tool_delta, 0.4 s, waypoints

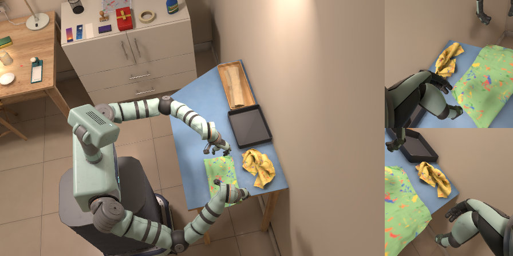R 70 1508 546, -19 98 -2, 91 18 39, 39, tips 13 13 104, 18 65 105, 3 65 105. L -2 1498 770, -27 96 -1, -96 -27 -3, 39, tips 13 -13 105, 18 -65 105, 3 -65 105. Base. Camera 1616, -7 85 52, 100 9 0

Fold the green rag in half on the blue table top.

R499498501499499498501t500500500i500500500m500500500 L501503501500499501501t500500500i500500500m500500500 B500500500
